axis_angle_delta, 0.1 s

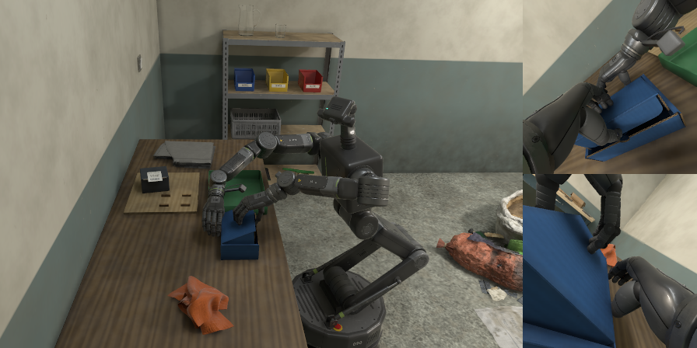R 664 189 46, 14 48 -86, 24 83 50, 48, tips 15 15 125, 21 78 125, 4 79 125, -12 79 122, -28 80 109. L 558 210 99, 24 -4 -97, -95 18 -24, 51, tips 15 -12 124, 21 -77 125, 4 -79 125, -13 -75 122, -27 -76 110. Base. Camera 909 1479 967, -27 -85 -46, -96 28 4

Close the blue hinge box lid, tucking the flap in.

right position: -0.1 0.1 -0.1; rotation: -0.23 0.02 -0.97 0.3; gripper: 4.8; thumb: 0.1 0.1 -0.1; index: -0.1 0.0 0.0; middle: 0.0 -0.1 0.0; ring: 0.0 0.0 0.0; little: 0.0 0.0 0.0
left position: -0.2 0.1 -0.8; rotation: 0.13 0.98 0.18 1.9; gripper: 3.8; thumb: 0.0 -0.8 -0.1; index: 0.0 0.0 0.0; middle: 0.0 0.1 0.0; ring: -0.1 0.0 0.0; little: 0.0 0.0 0.0
base: 0.0 0.0 0.0
